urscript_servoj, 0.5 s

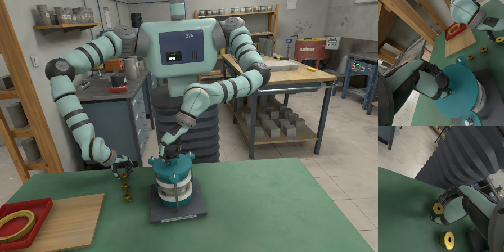R joints 62 58 -114 83 -59 59 31, 300 -305 23, 0 0 -100, -71 70 0, 26, tips 13 21 104, 20 60 105, 5 60 105. L joints 62 15 -64 75 74 -62 25, 471 -110 180, -2 -2 -100, -49 87 -1, 25, tips 13 -19 104, 20 -57 105, 5 -56 105. Torso joints 426. Base. Camera 1098 -128 574, -90 11 -42, 16 99 -7
servoj([1.0752, 1.0193, -1.9819, 1.4409, -1.0315, 1.0280, 0.5404]) # right
rq_move(172) # right
set_thumb([0.013, 0.021, 0.104]) # right
set_index([0.020, 0.060, 0.105]) # right
set_middle([0.005, 0.060, 0.105]) # right
servoj([1.0782, 0.2582, -1.1151, 1.3156, 1.2939, -1.0738, 0.4325]) # left
rq_move(177) # left
set_thumb([0.013, -0.019, 0.104]) # left
set_index([0.020, -0.057, 0.105]) # left
set_middle([0.005, -0.056, 0.105]) # left
set_torso([0.426])
set_base([0.000, 0.000, 0.0000])

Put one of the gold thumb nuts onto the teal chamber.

servoj([1.0646, 1.0105, -1.9799, 1.4273, -1.0304, 1.0230, 0.5355]) # right
rq_move(234) # right
set_thumb([0.017, 0.055, 0.088]) # right
set_index([0.018, 0.042, 0.099]) # right
set_middle([0.005, 0.042, 0.097]) # right
servoj([1.0731, 0.2540, -1.1166, 1.3063, 1.2896, -1.0653, 0.4244]) # left
rq_move(225) # left
set_thumb([0.015, -0.043, 0.097]) # left
set_index([0.018, -0.045, 0.102]) # left
set_middle([0.005, -0.046, 0.102]) # left
set_base([0.000, 0.000, 0.0001])
